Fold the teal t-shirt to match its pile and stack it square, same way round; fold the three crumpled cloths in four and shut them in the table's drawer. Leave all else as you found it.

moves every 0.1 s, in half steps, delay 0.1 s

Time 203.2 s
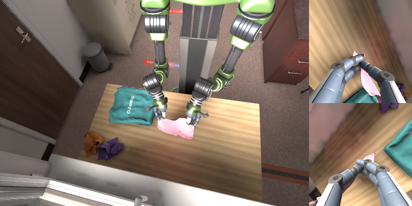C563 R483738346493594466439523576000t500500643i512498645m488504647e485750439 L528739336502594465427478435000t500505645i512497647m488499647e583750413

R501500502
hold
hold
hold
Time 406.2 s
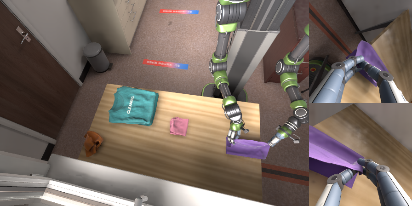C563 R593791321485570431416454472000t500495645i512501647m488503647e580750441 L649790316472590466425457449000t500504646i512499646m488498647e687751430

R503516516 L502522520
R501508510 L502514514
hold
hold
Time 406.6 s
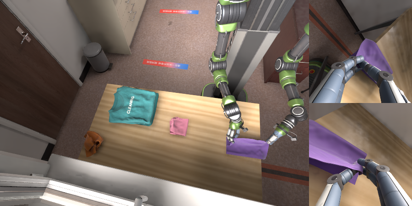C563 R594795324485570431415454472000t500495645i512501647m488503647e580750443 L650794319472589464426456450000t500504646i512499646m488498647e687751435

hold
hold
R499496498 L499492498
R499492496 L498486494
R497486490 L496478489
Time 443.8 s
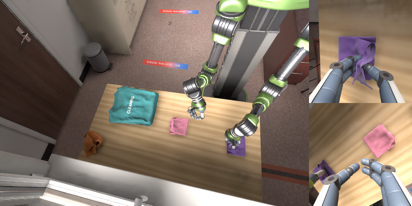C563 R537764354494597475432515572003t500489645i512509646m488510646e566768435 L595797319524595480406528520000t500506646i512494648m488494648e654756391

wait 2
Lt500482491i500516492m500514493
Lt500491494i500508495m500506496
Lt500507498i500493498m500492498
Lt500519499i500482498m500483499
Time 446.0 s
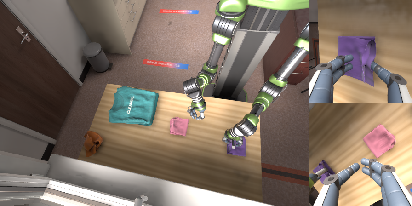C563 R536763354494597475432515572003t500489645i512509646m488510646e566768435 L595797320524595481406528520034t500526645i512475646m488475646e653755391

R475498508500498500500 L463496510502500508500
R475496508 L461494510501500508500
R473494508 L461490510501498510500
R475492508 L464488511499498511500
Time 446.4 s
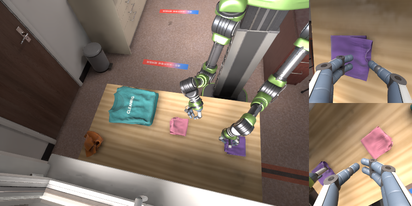C563 R532763355495597475432515571003t500489645i512509646m488510646e564767435 L589797321521596482405524520034t500526645i512475646m488475646e651754391

R477492507 L466484513500498513500
R479492507 L471480513498498513500
R483494505 L481472512498496515500
R485494505 L491466511498494515500
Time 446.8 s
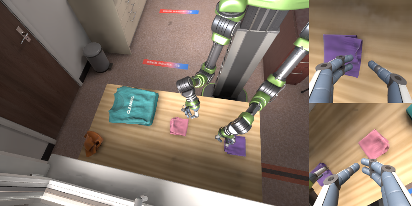C563 R528763356495597475431515571003t500489645i512509646m488510646e562767434 L582795323515597482404518519034t500526645i512475646m488475646e650754391

R489494504 L497460511498492515500
R490494503 L499458511498490515500
R491494505 L499456511498490515500
R489496506 L499458511498490515500
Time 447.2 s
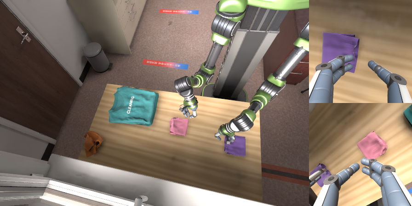C563 R525762357495597475431515571003t500489645i512509646m488510646e560766433 L580789324507598481402510515034t500526645i512475646m488475646e651755393

R489496506 L500458513498492515500
R491496505 L500458513498492515500
R493496504 L499464511500494513500
R495496504 L501472508499494511500
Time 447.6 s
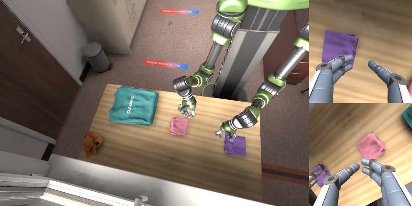C563 R523761357495597475431515571003t500489645i512509646m488510646e559766432 L580782326499598480401501510034t500526645i512475646m488475646e653757395

L502482506
hold
hold
hold
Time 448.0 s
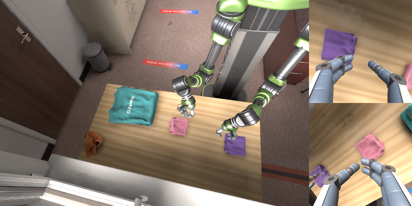C563 R522761358495597475431515571003t500489645i512509646m488510646e558766432 L580779327495598480400497507034t500526645i512475646m488475646e654758395

hold
R503492501 L503494501
R503480501e499482498 L503480501e497480497
R503460501e499464498 L503462501e497462497
R503444501e499448498 L501446502e497446497
R503438501e497444497 L503440501e497442497
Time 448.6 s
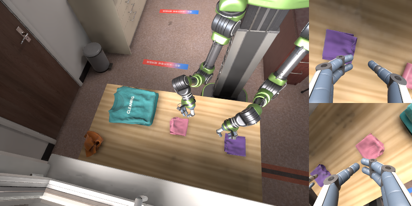C563 R522759358495597475431515571003t500489645i512509646m488510646e558763432 L580776327495598480400497507034t500526645i512475646m488475646e654755395

R503444501e499446498 L503444501e497444499
R503458501e503456501 L503458501e499454498
hold
hold
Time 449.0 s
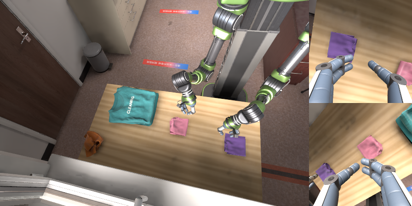C563 R522749358495597475431515571003t500489645i512509646m488510646e558754432 L579767327495598480400497507034t500526645i512475646m488475646e654746395

hold
hold
hold
hold
B500496500
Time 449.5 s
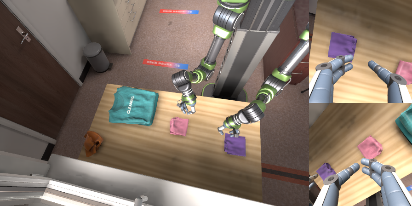C563 R522749358495597475431515571003t500489645i512509646m488510646e558753432 L579766327495598480400497507034t500526645i512475646m488475646e654745395

B501491500
B502484500
B502478500
B502472500
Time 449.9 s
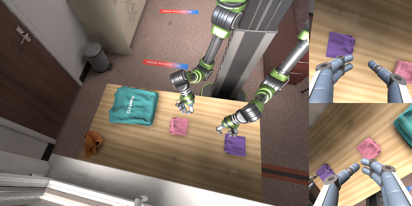C563 R519748358494597475431515571003t500489645i512509646m488510646e555753432 L576766327495598480400497507034t500526645i512475646m488475646e651745396

B503468501
B504463501
R501498502 B504458500
B504453500
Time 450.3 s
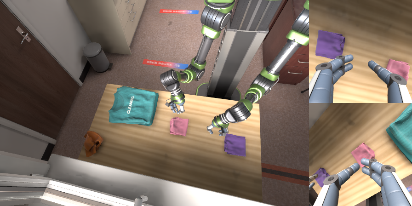C563 R505748360495597475431515571003t500489645i512509646m488510646e542753434 L562766329495598480400497507034t500526645i512475646m488475646e639745397

B505448500
B505444501
B505441501
B506438501
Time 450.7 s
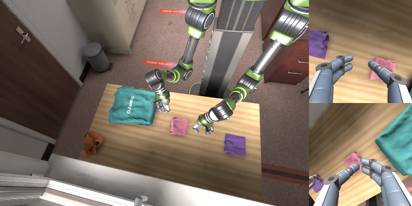C563 R483748362495597475431515571003t500489645i512509646m488510646e522753436 L541766332495598480400497507034t500526645i512475646m488475646e618745400

B506435500
B506433500
B506431501
B507429501
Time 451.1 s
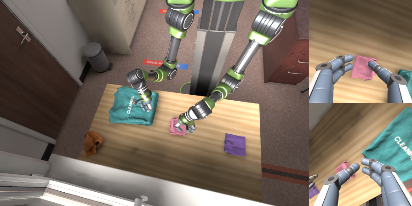C563 R457749365495597475431515571003t500489645i512509646m488510646e496753440 L514766335495598480400497507034t500526645i512475646m488475646e592745403

B507428501
B507428500
B507428500
B507429500
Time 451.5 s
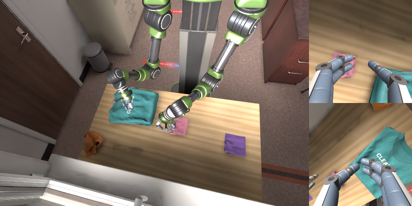C563 R427749369495597475431515571003t500489645i512509646m488510646e467753443 L485766339496598480400497507034t500526645i512475646m488475646e563745407

B506430501
B506431501
B506433501
B506436501
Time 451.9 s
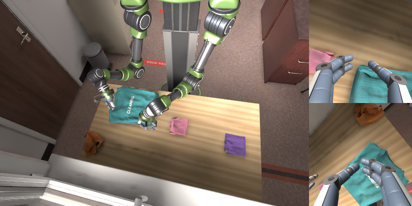C563 R399748372495597475431515571003t500489645i512509646m488510646e438753446 L457766342496598480400497507034t500526645i512475646m488475646e534745410

B506438501
B506441500
B505445500
B505450500
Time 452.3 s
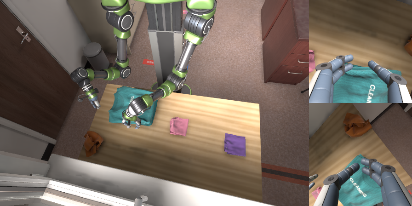C563 R374749375495597475431515571003t500489645i512509646m488510646e412753449 L432766345496598480400497507034t500526645i512475646m488475646e509745413

B504454501
B504458501
B503463500
B503469500
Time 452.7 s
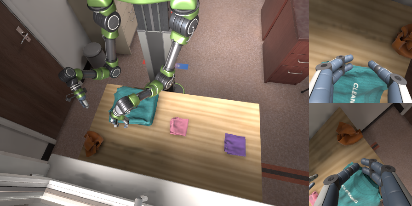C563 R356749377495597475431515570003t500489645i512509646m488510646e393753451 L414766347496598480400497506034t500526645i512475646m488475646e490745416

B502474500
B502480500
B502485500
B501492500
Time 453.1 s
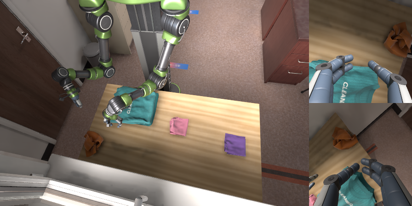C563 R346749378495597475431515570003t500489645i512509646m488510646e382753453 L403766348496598480400497506034t500526645i512475646m488475646e479745417

hold
hold
hold
hold
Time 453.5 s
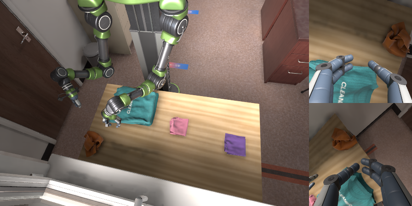C563 R345748378495597475431515570003t500489645i512509646m488510646e380753453 L403766348496598480400497506034t500526645i512475646m488475646e476745417

hold
R494508494501506496500t500498500i500502500m500502500 L497502497501496504500
R489518485502512491500t500489500i500511500m500511500 L495504491504492507500
R479532473504520484500t500486500i500514500m500514500 L493510483506486513500
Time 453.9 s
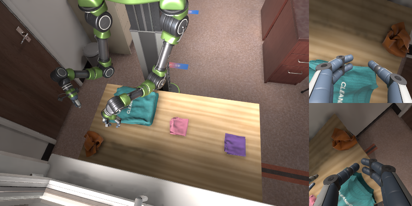C563 R344749377496597475432516572005t500488645i512511646m488511646e380753453 L402766348495598480400496505034t500526645i512475646m488475646e476745417

R472544463504526480500 L489512478509482516500
R466550456506530477500 L486516475510478518500
R463554455508532477500 L484516474510478520500
R463554455507532475500 L484516474508478520500
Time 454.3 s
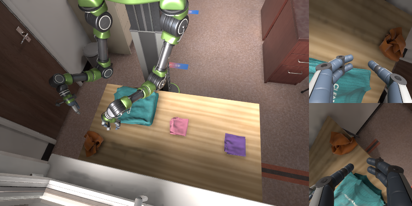C563 R339757371504597478445520581031t500475645i512523646m488523646e378752451 L400769344488598484401487495034t500526645i512475646m488475646e477745416

R463554455505532475500 L486516473508478520500
R464554457505532475500 L486516475508476520500
R464554457506532477500 L486516475510476520500
R463554455506532477500 L486516473510476520500
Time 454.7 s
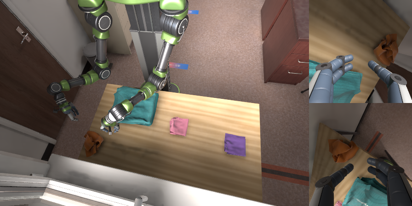C563 R333766363514597480464524590031t500475645i512524646m488524646e374750448 L396772340479597488405477481034t500526645i512475646m488475646e478745415

R465554454506532477500 L484516474510478520500
R465554454505532475500 L484516474508478520500
R466552456506532477500 L484516476508478520500
R470544463504528480500 L487512479508480519500
